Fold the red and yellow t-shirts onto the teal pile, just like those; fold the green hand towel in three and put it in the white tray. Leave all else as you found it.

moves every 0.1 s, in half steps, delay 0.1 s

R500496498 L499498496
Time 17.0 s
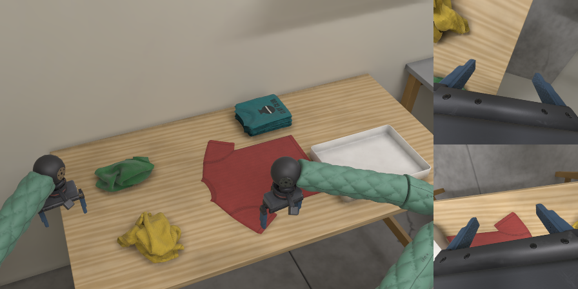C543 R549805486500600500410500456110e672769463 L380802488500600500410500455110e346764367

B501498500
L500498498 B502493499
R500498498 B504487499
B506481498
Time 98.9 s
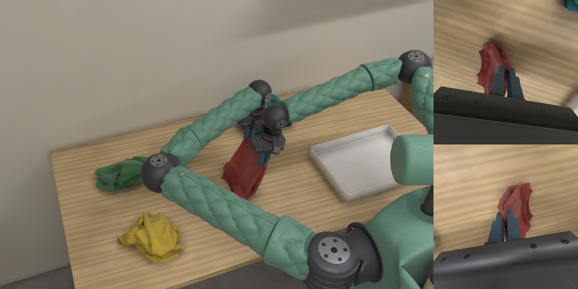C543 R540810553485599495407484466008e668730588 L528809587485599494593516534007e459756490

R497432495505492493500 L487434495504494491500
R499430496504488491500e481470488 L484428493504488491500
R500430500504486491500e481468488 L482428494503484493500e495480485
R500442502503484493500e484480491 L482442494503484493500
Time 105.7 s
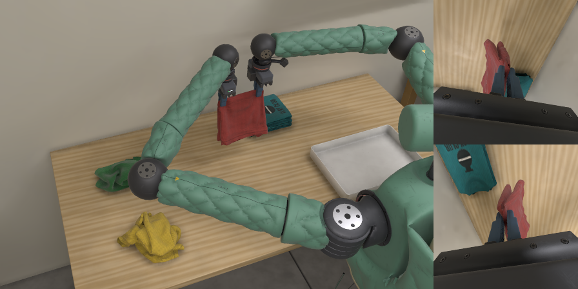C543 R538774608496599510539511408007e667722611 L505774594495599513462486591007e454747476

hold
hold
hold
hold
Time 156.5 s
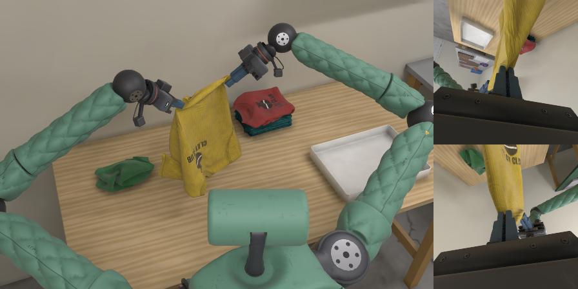C543 R508718554426563478528500404003e657731523 L474727535559567546438500579003e348744446

R494424489505492487500e451448519 L515510503500522500500
R489424488505494487500e449448517 L517508504500522500500
R487432488504494489500e449456517 L519508504500520500500
R485438489504494491500 L519508504500516500500
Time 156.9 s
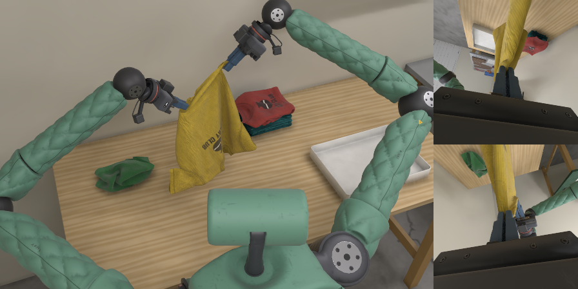C543 R506704553434571477533500406003e648720525 L478729536566566536451500587003e351749451

R487454488503496493500 L513506503500512502500e513514522
R490466490501498496500 L508506500500508502500e512504516
R497478495 L503504497498504502500
R499488496
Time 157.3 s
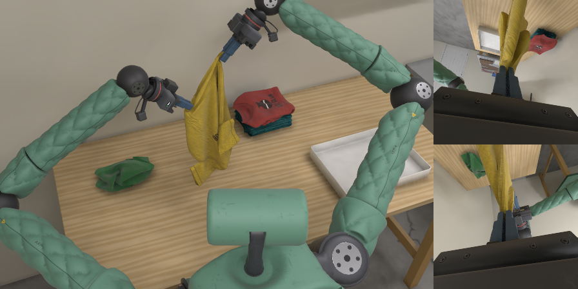C543 R503698551438575476535500406003e643715526 L480730538568566532457500590003e352750454

hold
hold
hold
hold
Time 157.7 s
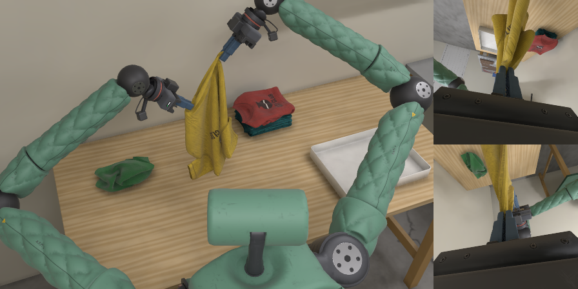C543 R503697551438574476535500406003e643715526 L480730538568566532457500590003e352750454

hold
hold
L497500497
hold
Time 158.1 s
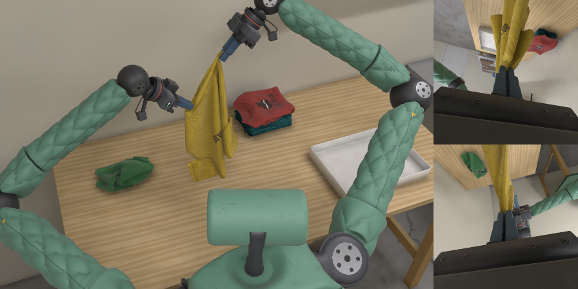C543 R503697551438575476535500406003e643715526 L480730538568566532457500590003e352750454

hold
hold
hold
hold
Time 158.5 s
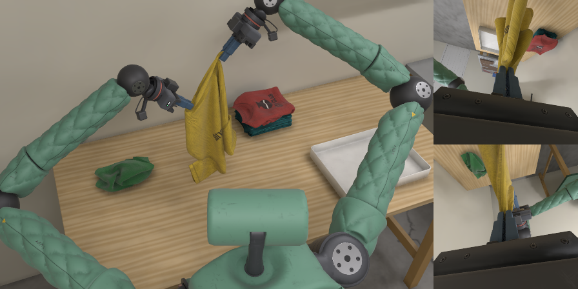C543 R503697551438574476535500406003e643715526 L480730538568566532457500590003e352750454

hold
hold
hold
hold
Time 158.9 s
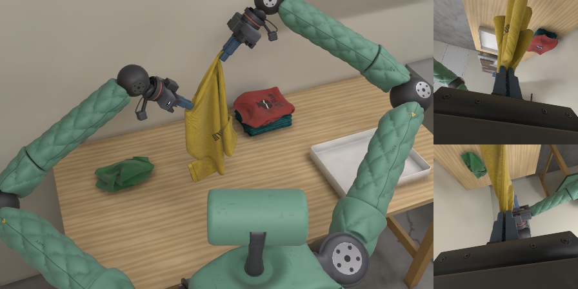C543 R503697551438574476535500406003e643715526 L480730538568566532457500590003e352750454

hold
hold
hold
hold
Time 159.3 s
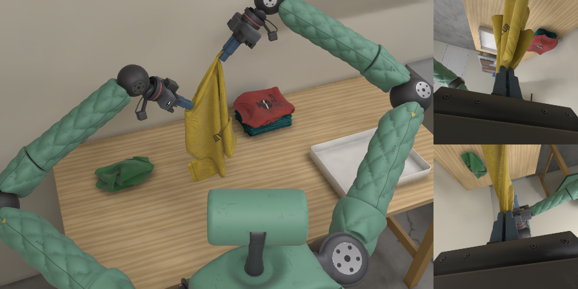C543 R503697551438574476535500406003e643715526 L480730538568566532457500590003e352750454

hold
hold
hold
hold
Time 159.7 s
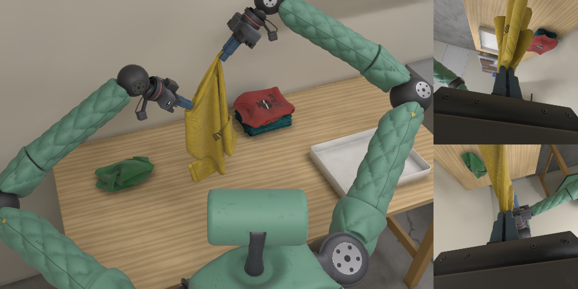C543 R503697551438574476535500406003e643715526 L480730538568566532457500590003e352750454

hold
hold
hold
hold
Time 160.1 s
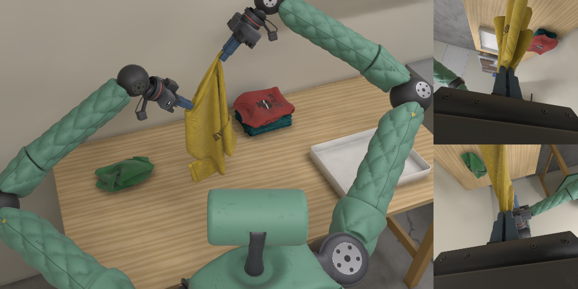C543 R503697551438574476535500406003e643715526 L480730538568566532457500590003e352750454

hold
hold
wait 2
R494492493500500500500
R487488488
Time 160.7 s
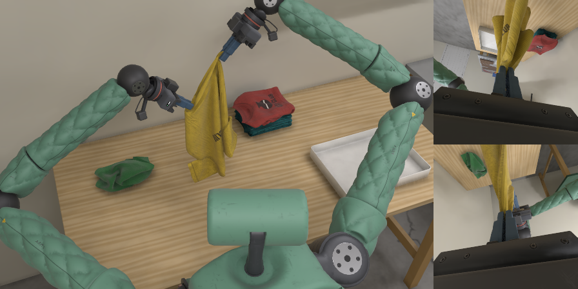C543 R503697551438575476535500406003e642714526 L480730538568566532457500590003e352750454

R478484482
R473484479500500500500
R468484476502500500500e470484511
R468482476e469482509
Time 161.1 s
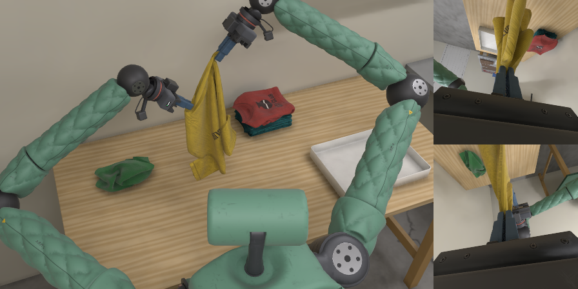C543 R498696548439576476535500407003e638711527 L480730538568566532457500590003e352750454

R473482479500500500500
R475486481500500500500
R481488486500500500500
R487490488
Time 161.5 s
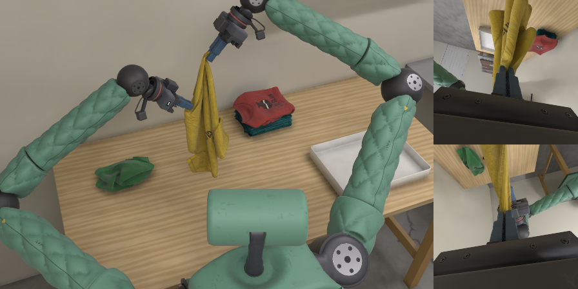C543 R492693544440576477535500406003e634708528 L480730538568566532457500590003e352750454

hold
hold
hold
R499494496 L499502496
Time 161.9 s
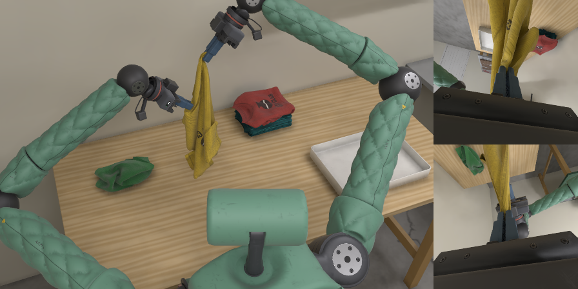C543 R491693544440576477535500406003e634708528 L480730538568566532457500590003e352750454

hold
L499498496500500500500
hold
hold
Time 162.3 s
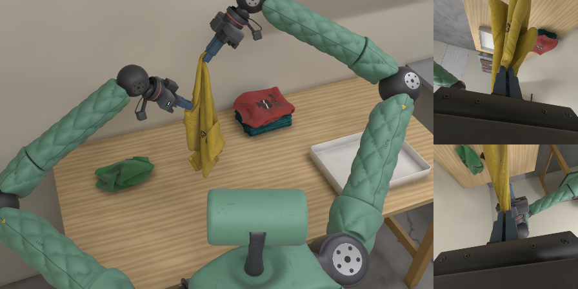C543 R491693544440576477535500406003e633708528 L480730538568566532457500590003e352750454

hold
hold
L499500496500500502540
L497500497500500502540
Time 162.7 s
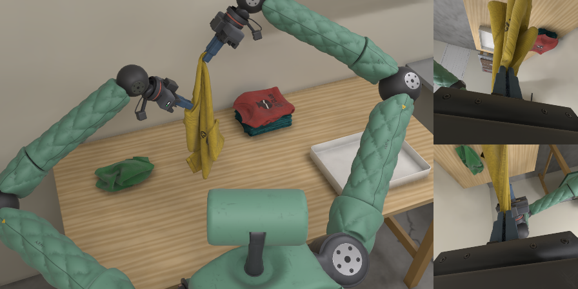C543 R491693544440576477535500406003e633708528 L480730538568566532457500590003e352750454

L497500497498500500540
L500502498498500500539
L500498498
hold
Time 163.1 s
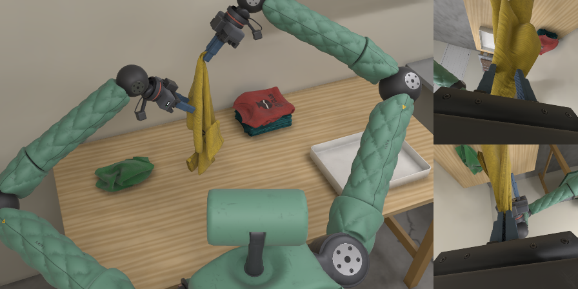C543 R491693544439576477535500406003e634708528 L480730538568566532457501590044e352750454

L490494494
L479490488502504500500
L461486482502508500500
L443484476503512495500
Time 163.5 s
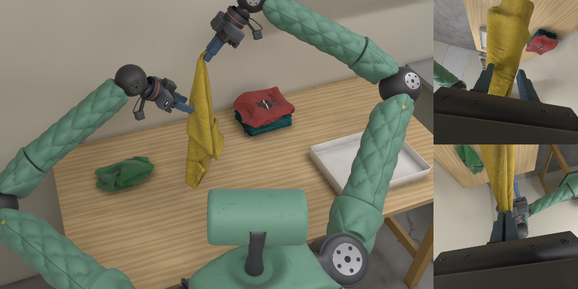C543 R492693544439576477535500406003e634708528 L477729536569566531459500591044e351751451

L432492472505512493500e470540457
L432512472504506491500e466544446
L439528472504502489500
L448542477504500489500
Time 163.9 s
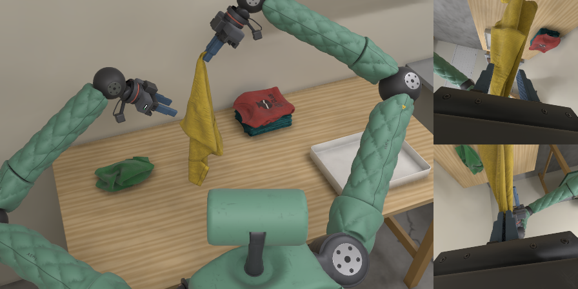C543 R491693544439576477535500406003e634708528 L464730531574561528464500593044e343760439

L455550481504500489500
L464558483504500489500
L475562487504500489500e481562449
L481566490506500489500e489560457
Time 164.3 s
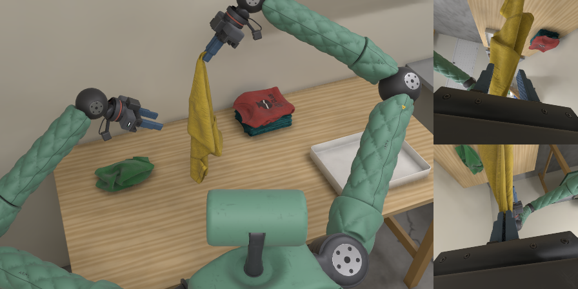C543 R491693544439576477535500406003e634708528 L454742528579554530464500593044e337772427

L488568492506500489500e491560461
L493572495504500489500e495560466
L495566497504500489500e497554470
L497560497502500491500
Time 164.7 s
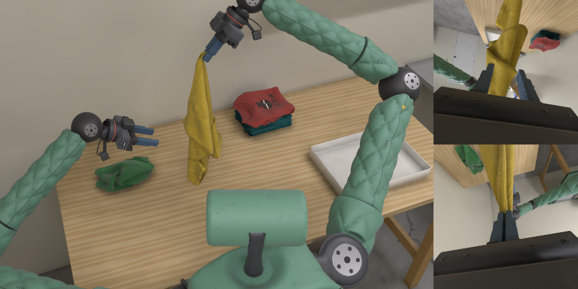C543 R491693544439576477535500406003e634708528 L452757527583546532464500593044e335783418

L499548496503500493500
L502534498
L502518498502500498500
L503506497
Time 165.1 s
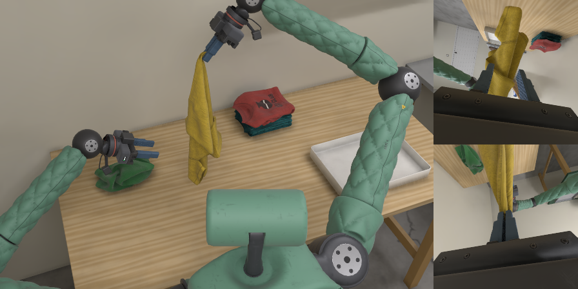C543 R491693544439576477535500406003e634708528 L451767527585542533464500593044e335789414

hold
hold
hold
hold
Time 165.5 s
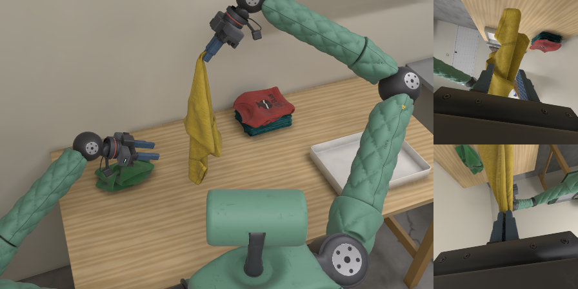C543 R491693544439576477535500406003e633708528 L451767527585541533464500593044e335789414

hold
L504496501
hold
hold
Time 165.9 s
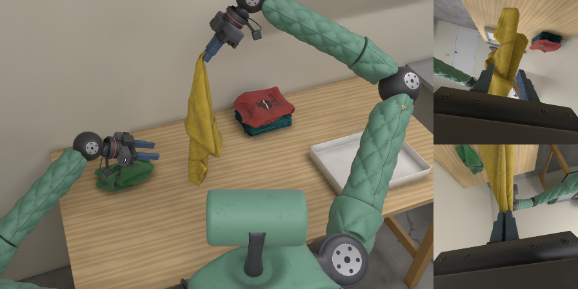C543 R491693544439576477535500406003e633708528 L452767527585541533464500593044e335789414

hold
hold
hold
hold
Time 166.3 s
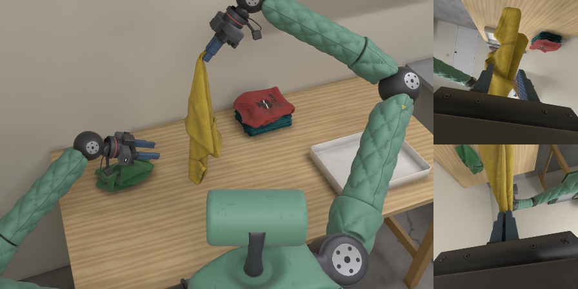C543 R491693544439576477535500406003e634708528 L452767527585541533464500593044e335789414

hold
hold
hold
hold
hold
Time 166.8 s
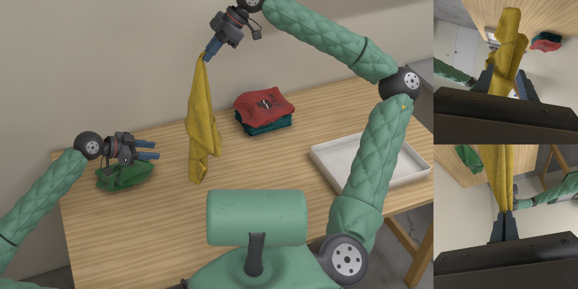C543 R491693544439576477535500406003e634708528 L452767527585541533464500593044e335789414

hold
L502496498500502500496
R502498498502496500500 L504494499
R502498498502490502500 L506490501500504500500
R500496498502484502500 L506486501500506500500
R502496498505480503500 L508484500500508500500
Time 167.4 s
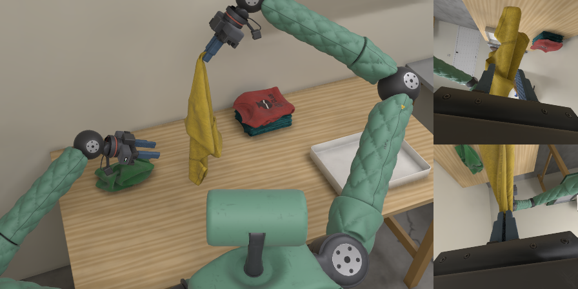C543 R491693544440576475540501408003e632709529 L452766527586541530467500594040e336790417

R501496496507480503500 L508482500500510500500
R501498496507480503500 L508482500500510500500
R501498496505478503500e477510515 L510482500500508502500
R502498498505478503500 L510482500500508502500
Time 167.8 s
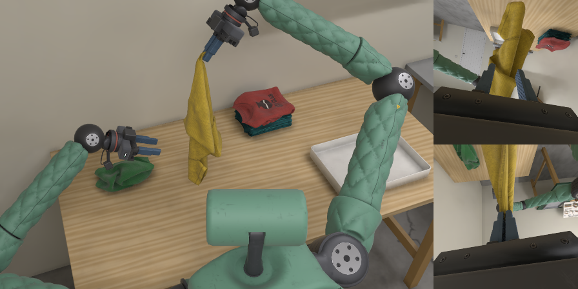C543 R491693543444576468555506417003e629711532 L454763528588542524474500596040e338789421

R501496496505478503500 L511482502500510500500
R501496496505478503500 L509482502500510500500
R502498498505478503500 L508482500500508500500e510496526
R502498498507480503500 L508480500500508500500
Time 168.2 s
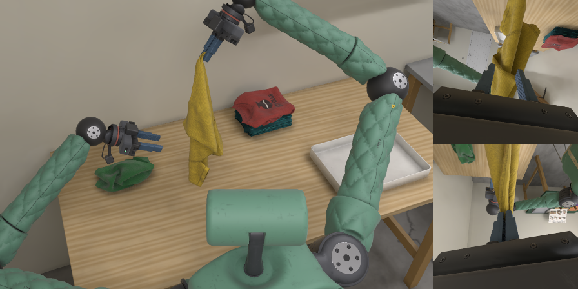C543 R491693543447576463566510425003e626712534 L456760528589542519480500598040e339789426

R501496496507480503500 L510480500500510502500
R501496496505478503500e472506514 L510482500500510502500
R502498498505478503500 L508482500500508500500
R502498498507478503500 L508482500500508500500
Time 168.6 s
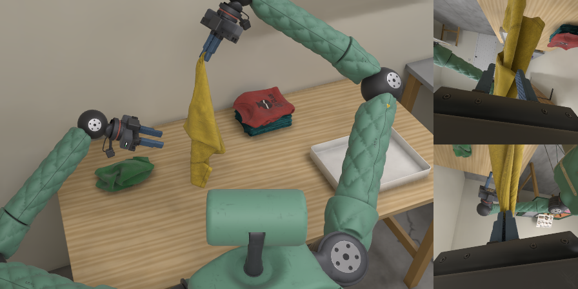C543 R491693543452577458576514437003e622713536 L457756529590543513486500599040e341787431

R502498498506480501500 L508482500500510500500
R502498498504478501500 L510482500500510500500
R501498496505478503500 L509482502500508500500
R501498496505478503500 L508480500500508502500
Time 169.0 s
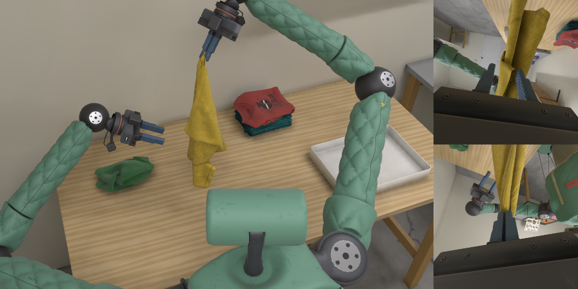C543 R491693543458578454585517450003e618714538 L459753530590542507493500600040e344787436

R503496497505480503500e474506510 L508480500500510502500
R503496497505478503500 L508482500500510500500
R503496497507478503500 L510482500500508500500
R500498498507478503500 L510482500500508500500
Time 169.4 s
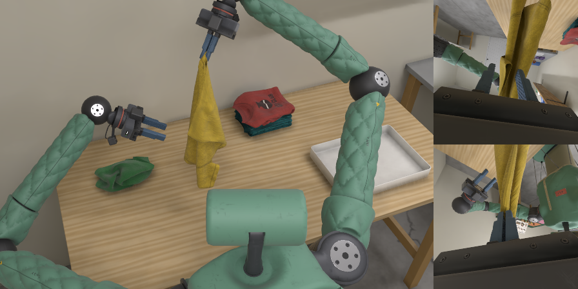C543 R491693543464579451592521467003e614715539 L461750530590543500500500600040e346786441

R502498498505480503500 L508482500500510500500
R502498498505480503500 L508482500500510500500
R502498498505478503500e470504511 L508480500500510502500e514492528
R502496498507478503500 L508482500500508502500e514488526
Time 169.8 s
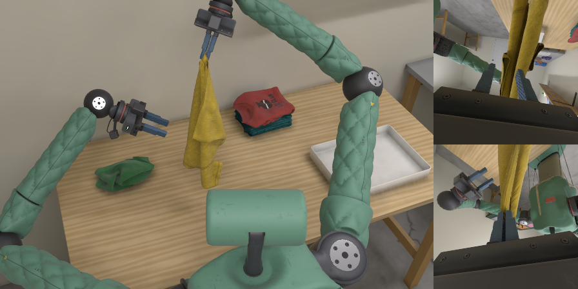C543 R491693544469580449595524480003e610716541 L462747531590543494507500600040e349784446

R502496498506482501500 L508484500500508500500
R503498497504484501500 L508486498500506500500
R502498498502488502500 L504488499500506500500
R502498498502490502500 L504490499
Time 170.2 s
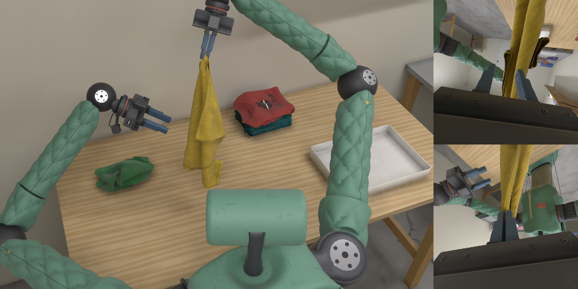C543 R491693544476582448597526495003e607716542 L463744531589544489513500599040e350783449

hold
hold
hold
hold
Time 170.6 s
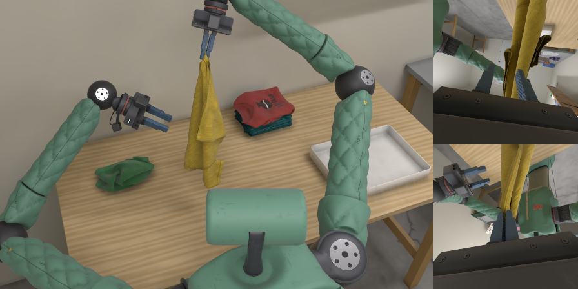C543 R491693544477582448597526497003e606716542 L464743531589544488513500599040e351782450

hold
R504496499
R506496499
hold
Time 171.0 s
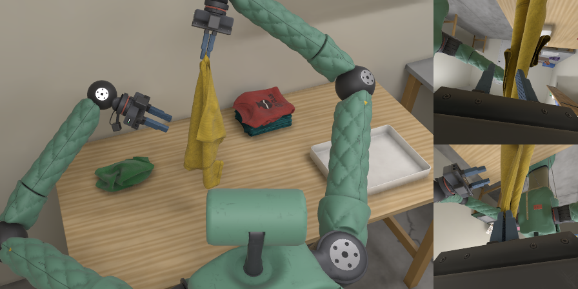C543 R492693544476582448597526497003e606716542 L463743531589544488513500599040e351782450

R502498498
hold
hold
hold
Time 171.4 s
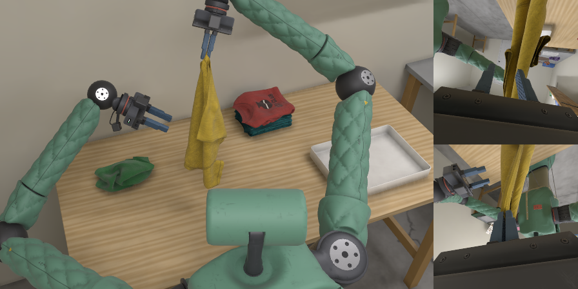C543 R492693544477582448597526497003e606716542 L464743531589544488513500599040e351782450

hold
hold
hold
hold
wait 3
